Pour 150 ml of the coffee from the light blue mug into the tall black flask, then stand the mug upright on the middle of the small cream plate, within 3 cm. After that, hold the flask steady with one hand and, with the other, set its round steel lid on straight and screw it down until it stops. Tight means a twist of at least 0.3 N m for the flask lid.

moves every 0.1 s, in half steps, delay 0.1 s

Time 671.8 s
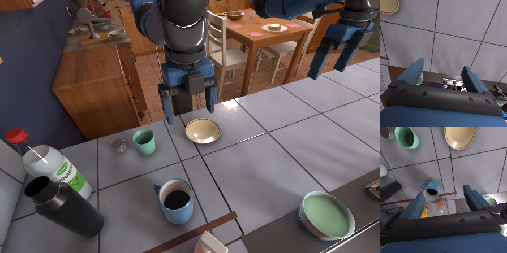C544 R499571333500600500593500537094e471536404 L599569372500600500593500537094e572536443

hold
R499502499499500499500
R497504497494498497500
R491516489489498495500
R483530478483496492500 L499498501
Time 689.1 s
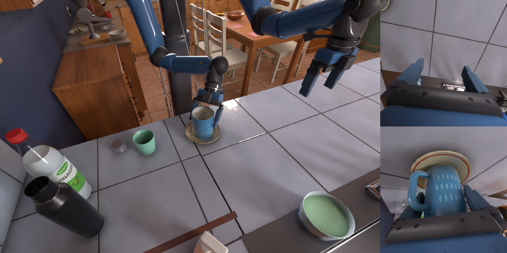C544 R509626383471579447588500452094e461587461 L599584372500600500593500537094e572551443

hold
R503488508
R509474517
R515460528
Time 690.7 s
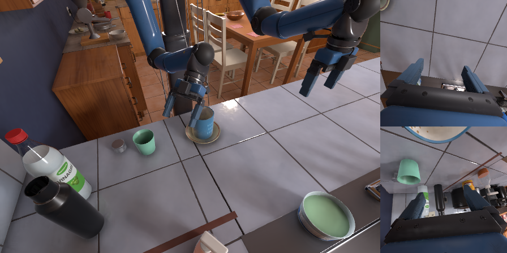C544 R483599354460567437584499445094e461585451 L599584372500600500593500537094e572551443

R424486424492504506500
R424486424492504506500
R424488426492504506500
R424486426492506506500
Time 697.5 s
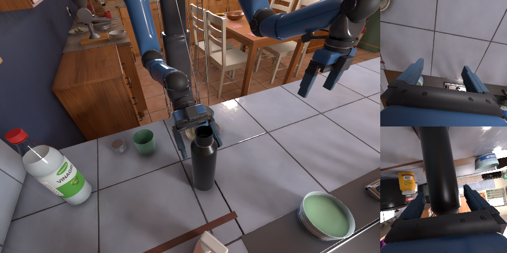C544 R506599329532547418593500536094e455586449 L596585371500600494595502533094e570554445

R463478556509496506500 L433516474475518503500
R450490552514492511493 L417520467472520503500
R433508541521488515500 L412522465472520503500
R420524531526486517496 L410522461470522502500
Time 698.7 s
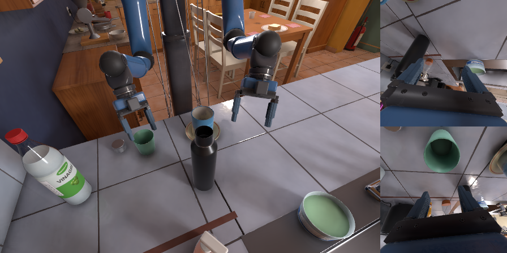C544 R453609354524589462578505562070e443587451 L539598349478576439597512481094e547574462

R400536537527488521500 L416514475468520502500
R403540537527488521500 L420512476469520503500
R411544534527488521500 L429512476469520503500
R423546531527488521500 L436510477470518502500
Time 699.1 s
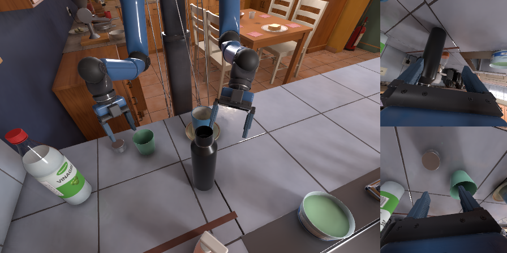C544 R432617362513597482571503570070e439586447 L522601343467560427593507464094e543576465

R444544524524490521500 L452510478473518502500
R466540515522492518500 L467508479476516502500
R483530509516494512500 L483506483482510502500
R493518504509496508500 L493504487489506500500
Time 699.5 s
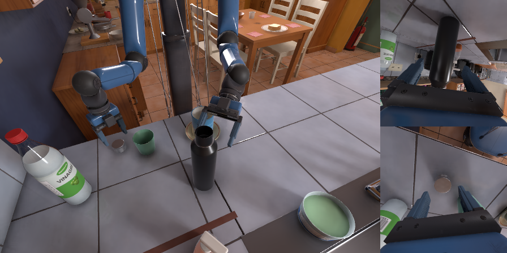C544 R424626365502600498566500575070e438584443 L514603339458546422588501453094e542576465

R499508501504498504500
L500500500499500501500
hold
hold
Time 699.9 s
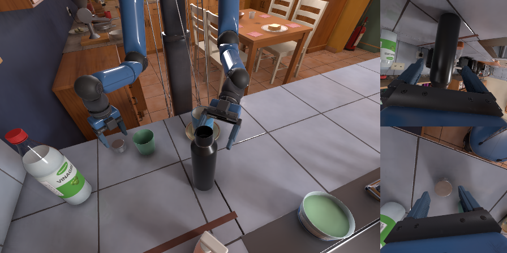C544 R423627366500600500565500576070e438584443 L513604338457544421588500452094e542576464

R500508500 L496502493
R499522501 L493508485
R499538501 L484516473
R499546501 L477522464
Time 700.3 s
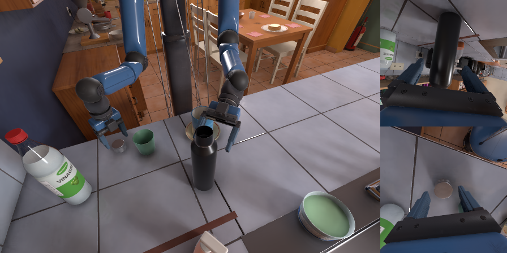C544 R423632366500600500565500576070e438584443 L511606335457544421588500452094e541573460

R499540501499500501500 L475522457
R499528499 L478522459
R500512500 L484518471
L490512482
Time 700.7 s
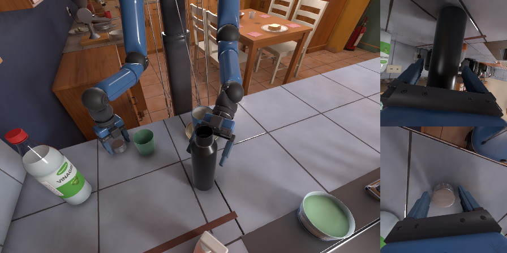C544 R423639366500600500565500576070e438585444 L507610326457544421588500452094e539564450

hold
L499498499
hold
R500500500500500500467 L500500500500502500464
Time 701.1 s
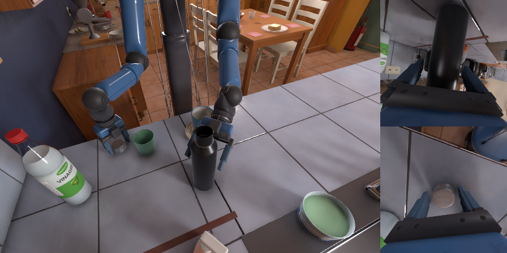C544 R423638366500600500565501576070e438585444 L506611325457544421588500452094e538562448

hold
R500500500
hold
hold
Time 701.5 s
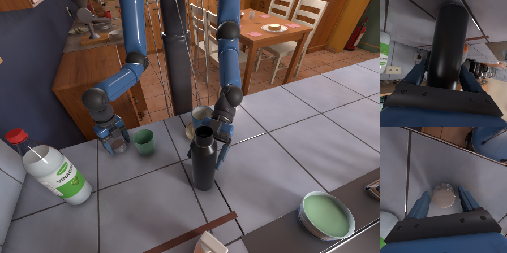C544 R423639366500600500565501576056e438585444 L506611325457544421588500452071e538562447

hold
hold
hold
R500498500500498500500
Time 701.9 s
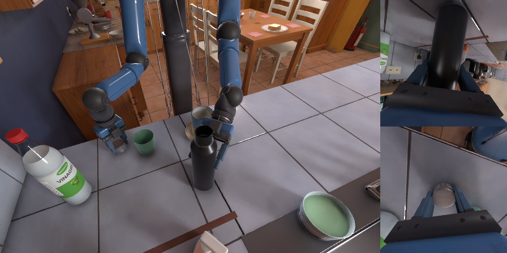C544 R423639366500600500565501576048e438585444 L506611325457544421588500452070e538562447

R501488499497494500500
R503476497496490501500
R508460491493486502500
R512446481493480502500
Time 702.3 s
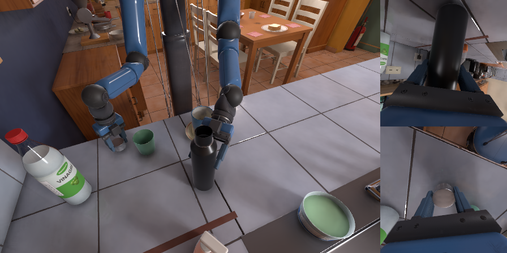C544 R424633365499600496560504580048e439585445 L506611325457544421588500452070e538562447

R522432468490474502500
R535424456487470504500
R546422447487468504500
R551426444489470503500
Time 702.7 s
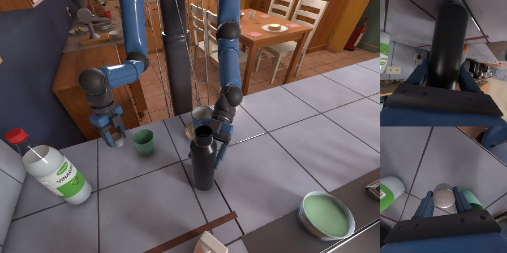C544 R431618356498599488541512591048e440583439 L506611325457544421588500452070e538562447

R554428441490472502500
R557432441493472502500
R561434442493474502500
R567436445493476502500
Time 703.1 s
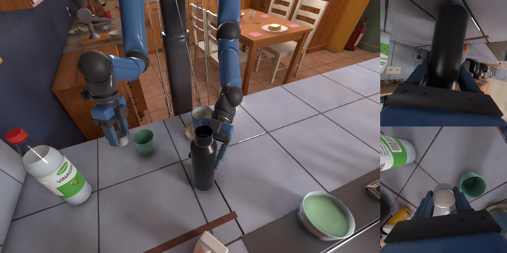C544 R444602343500598481521519596048e444577427 L506611325457544421588500452070e538562447

R571440449496478501500
R574442452497478500500
R577444455500480500500
R581446459500480500500
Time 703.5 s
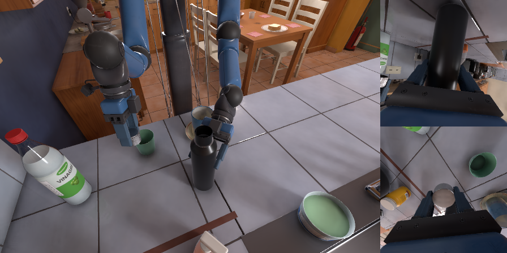C544 R460590332502598480505520598048e451568415 L506611325457544421588500452070e538562447

R586450466503482500500
R589454472506484500500
R593456476507484501500
R594460483507484501500
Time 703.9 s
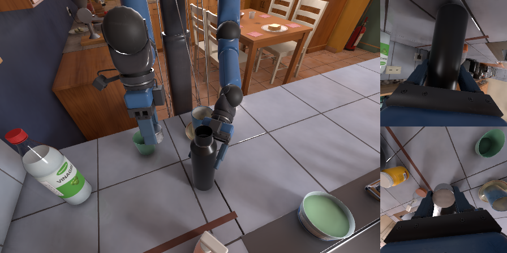C544 R480580325504599484491516598048e461556405 L506611325457544421588500452070e538562447

R597466491510486501500
R598472500511486503500
R588478510513486504500
R574486516514488505500
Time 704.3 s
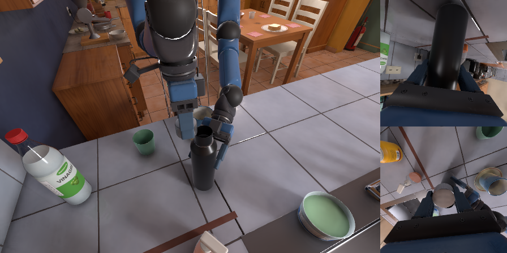C544 R501574325502600493480507598048e473543399 L506611325457544421588500452070e538562447

R544492512513492504500
R517496505507490501500
R503500503503474500500
R500504503500456500500
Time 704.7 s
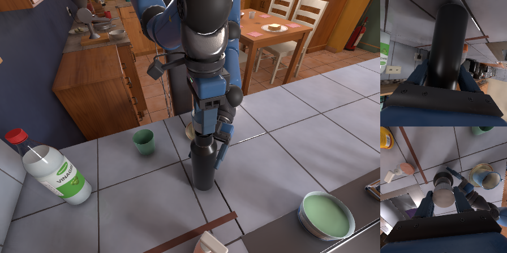C544 R507573327500600500468500595048e477537397 L506611325457544421588500452070e538562447

R499504501500446500500
R500504500500448500500
R500500500500468500500
hold
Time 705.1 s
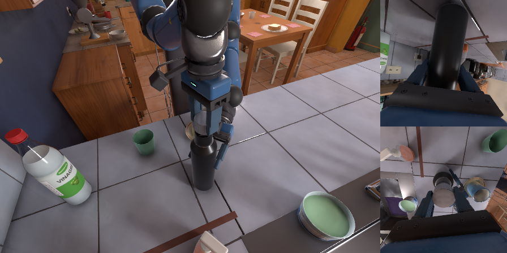C544 R507574327500600500438500579048e477537397 L506611325457544421588500452070e538562447

hold
hold
hold
hold
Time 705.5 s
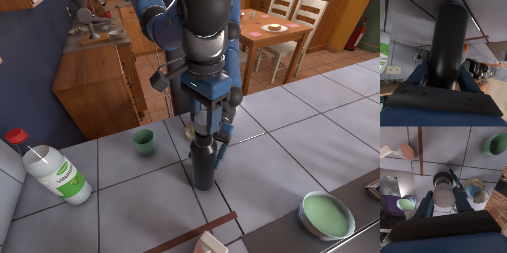C544 R507574327500600500438500578048e477537397 L506611325457544421588500452070e538562447

L499498501
hold
hold
R500500500
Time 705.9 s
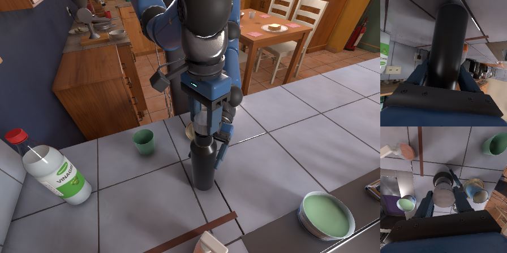C544 R507574327500600500438500578048e476537397 L506611325457544421588500452070e538562447

R499504499
R499506499
R499508499
R499508499500496500500
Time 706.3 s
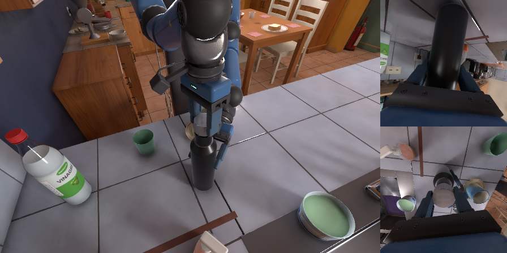C544 R507575326500600500438500578048e476537397 L506611325457544421588500452070e538562447

R499506499500488500500
R499504501499478501500
R499504501499470501500
R501506501500464500500
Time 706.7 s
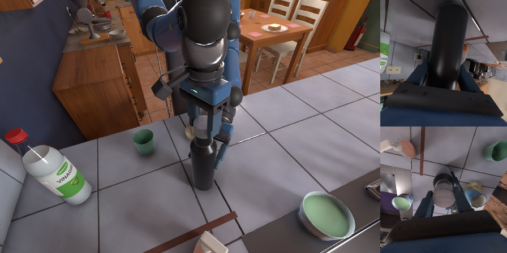C544 R507577326500600500427500568048e476538397 L506611325457544421588500452070e538562447

R500506500500462500500
R500506500500462500500 L499498501
R499508501500464500500
R500508503500464500500
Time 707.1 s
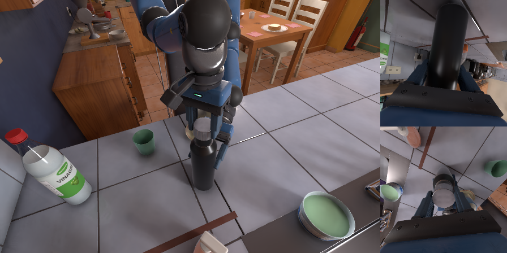C544 R507578326500600500410500545048e476538398 L506611325457544421588500452070e538562447

R501510501500462500500
R500510500500462500500
R500510500500464500500
R500510500499472499500
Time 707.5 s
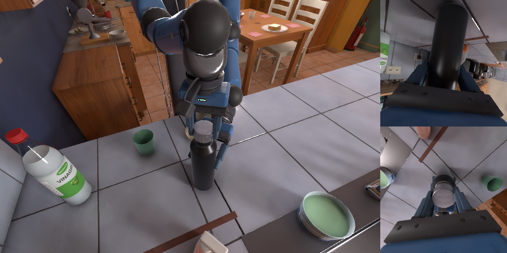C544 R507581326500600500402500517048e476538398 L506611325457544421588500452070e538562447

R500510503
R500508503
R500502500500500500500
R500500500
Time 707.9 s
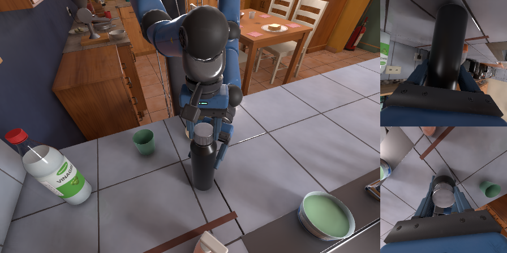C544 R507582326500600500401500512048e476539398 L506611325457544421588500452070e538562447

hold
hold
R501500501500546500500
R499500501500590500500
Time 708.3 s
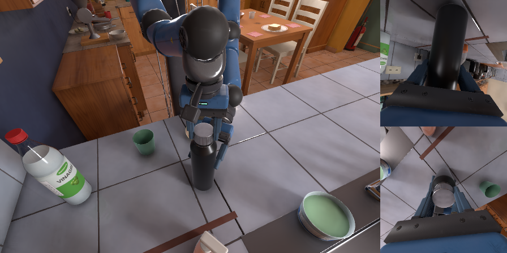C544 R507582326500600500403500525048e476539398 L506611325456544421588500452070e538562447

R499500501500606500500
R499500501500608500500
R501500501500608500500
R501500501500608500500
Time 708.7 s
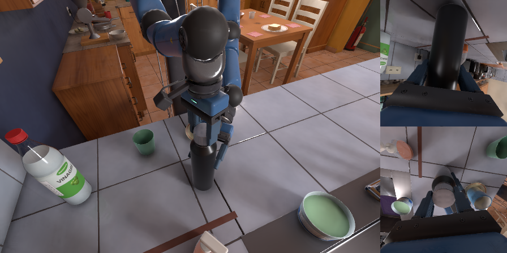C544 R507583326500600500452500587048e476540398 L506611325456544422588500452070e538562447

R501500501500608500500
R501502501501608499500
R501502501501608499500
R501502501501608499500
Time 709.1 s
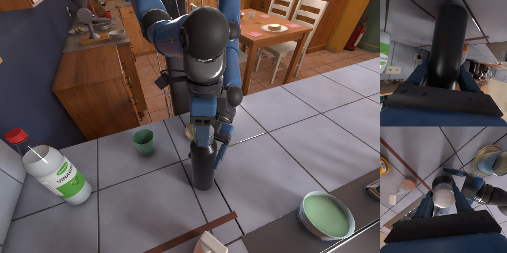C544 R507583326499600500531500595048e476539398 L506611325456544422588501452070e538562447

R501502501500608500500
R501502501500608500500
R501502501500608497500
R501502501500608497500
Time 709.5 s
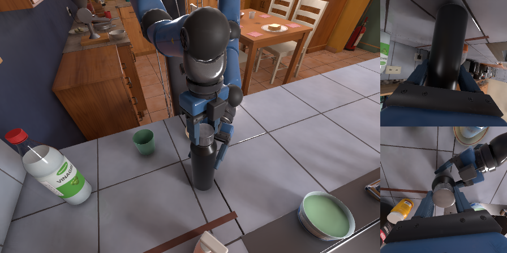C544 R507583326499600500591501542048e476540398 L506611325456544422588501452070e538562447

R501502501500608497500
R503502500500608497500
R503502500501608499500
R503502500500608500500
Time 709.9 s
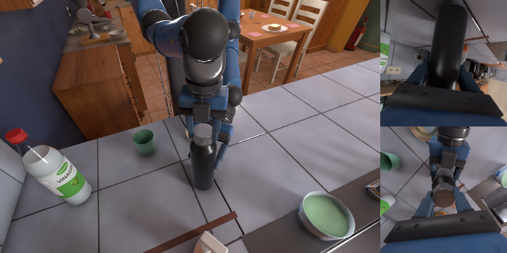C544 R507583326500600500593501463048e476539398 L506611325457544422588500452070e538562447

R503502500499610499500
R503502500499606499500
R501502499499594499500
R501502499499578499500
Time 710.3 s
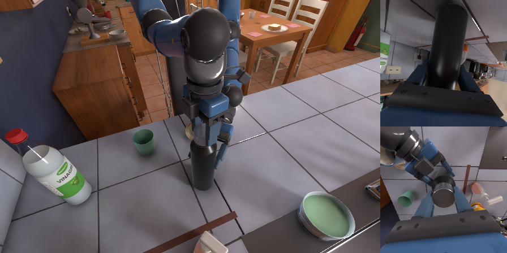C544 R507583326500600500540500408048e476539398 L506611325456544421588500452070e538562447

R500502500499556499500
R500502500499540499500
R501502499499532499500
R501502499499530499500
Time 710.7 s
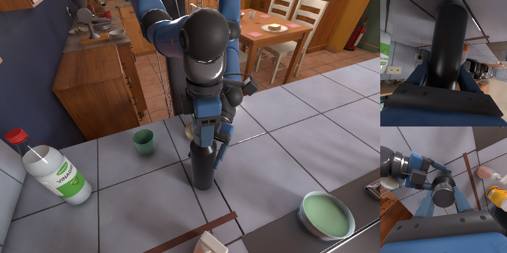C544 R507583326500600500507500400048e476539398 L506611325456544422587500451070e538562447

R501502499499528499500
R503502500499526499500
R500502500499522499500
R500502500499516499500
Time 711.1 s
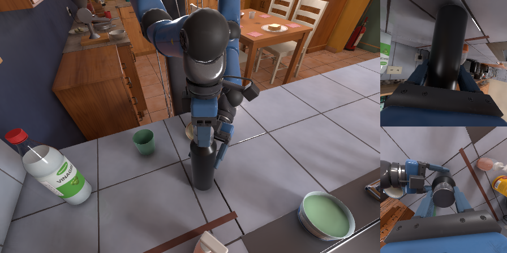C544 R507583326500600500489500401048e476539398 L506611325456544422587500451069e539562447

R500502500500512500500
R501502499500512500500
R501502501500512500500
R501502501500512500500
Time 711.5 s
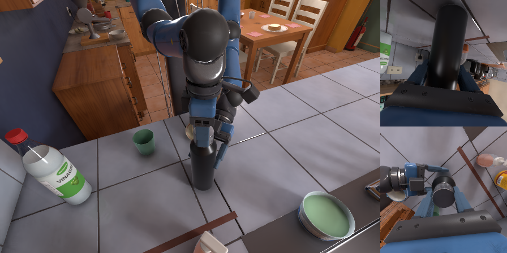C544 R507583326500600500482500402048e476539398 L506611325455544422587500450069e539562447

R500502500500512500500
R500502500500512500500
R500502500500512500500
R500502500500512500500
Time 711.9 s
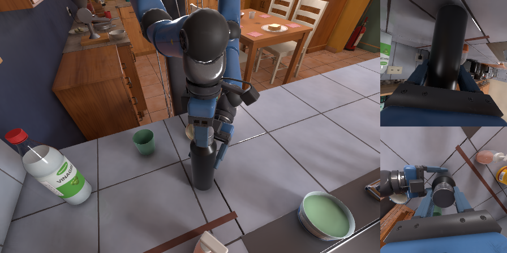C544 R507583326500600500476500403049e476539398 L506611325455544422587500450069e539562447

R500502500500514500500
R501502501500514500500
R500498500500500500500 L500498500500500500500
hold
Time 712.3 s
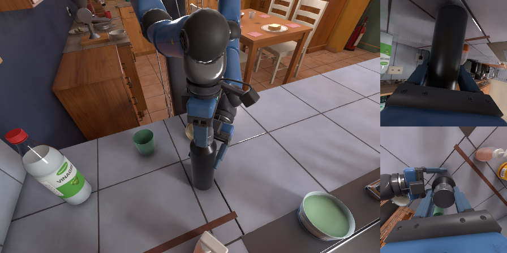C544 R507583326500600500472500404049e476539398 L506611325455544423586500450069e539561447

hold
hold
R500498503500498500500
L500498503500500500525
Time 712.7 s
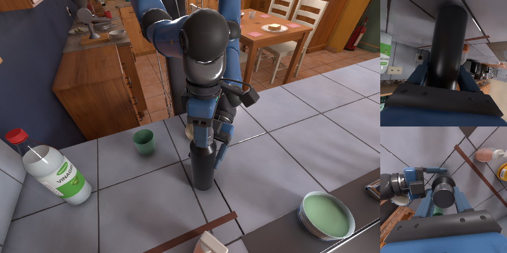C544 R507583326501600500472500404048e476539398 L506611325455544422587500450069e539562447

hold
R499498501500498500500
hold
L499500501
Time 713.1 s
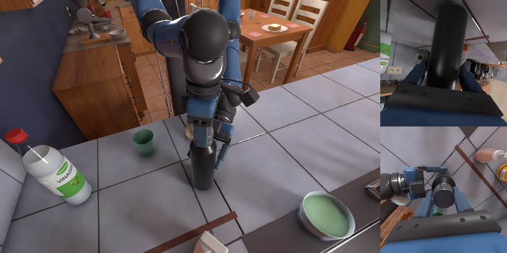C544 R507583326501600500473500404048e476539398 L506611325455544422587500450092e539562447

hold
hold
L504494507
L510490518
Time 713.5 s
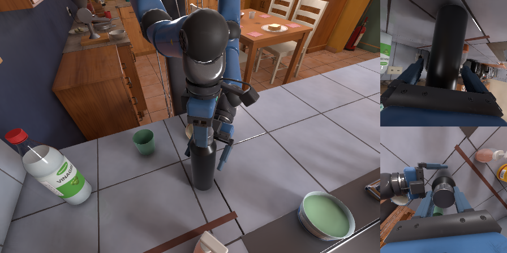C544 R507583326501600500473500404048e476539398 L506610325455544422587500450094e539563448

R493492499 L519482535
R484482496500504500500 L528472549
R462476488499512501500 L536464563
R437474478499522501500 L539458571
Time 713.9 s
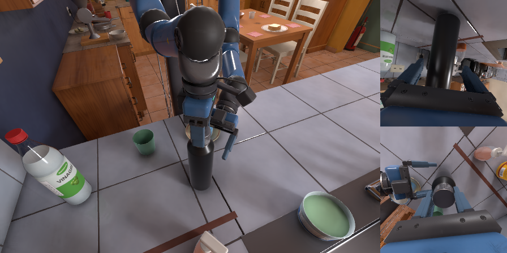C544 R503581324500600500470500405048e474539397 L512605335456545422587500450094e542574461

R415476473500530500500 L537460569
R402480472499534499500 L531466557
R396486469497536500500 L520476539
R396490469499536501500 L513484524
